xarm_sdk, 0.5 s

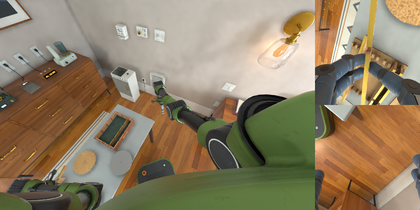R 601 -220 145, 0 0 -100, 100 0 0, 126, tips 0 -75 146, 12 74 147, -12 74 147. L 258 642 143, 18 37 -91, -42 -81 -41, 0, tips 0 8 144, 12 -9 146, -12 -9 146. Base. Camera 101 -22 1010, 51 -17 -84, -32 -95 0
right.set_servo_cartesian([600.5, -220.3, 145.4, -179.8, 0.0, 90.0])
right.set_gripper_position(850)
right.move_thumb(0.0, -74.8, 145.6)
right.move_index(11.5, 73.6, 146.7)
right.move_middle(-11.5, 73.6, 146.7)
left.set_servo_cartesian([258.3, 642.0, 142.5, -156.1, 0.5, -27.0])
left.set_gripper_position(0)
left.move_thumb(0.0, 8.1, 144.1)
left.move_index(11.5, -8.8, 146.2)
left.move_middle(-11.5, -9.0, 146.0)
base.move(0.0, 0.0, 0.0)

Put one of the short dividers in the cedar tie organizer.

right.set_servo_cartesian([600.2, -219.9, 145.6, -179.8, -0.1, 90.0])
left.set_servo_cartesian([351.9, 519.6, 141.3, -160.1, -4.6, -7.4])
left.set_gripper_position(4)
left.move_thumb(0.0, -12.3, 132.5)
left.move_index(11.5, 8.1, 137.8)
left.move_middle(-11.5, 7.4, 138.2)
base.move(-0.1, 0.1, 0.0)
